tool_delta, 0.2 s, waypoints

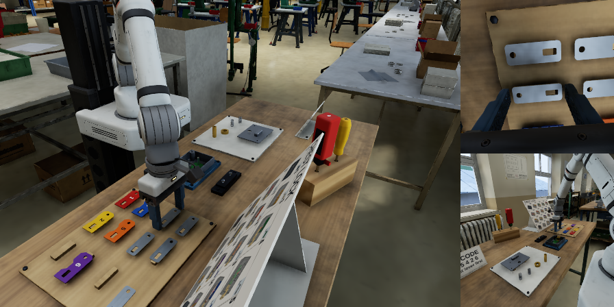R -129 471 504, 0 100 -1, -49 -1 -87, 69. Base. Camera 490, 1 52 86, 100 -2 0

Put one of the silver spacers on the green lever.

R500500500500500500485
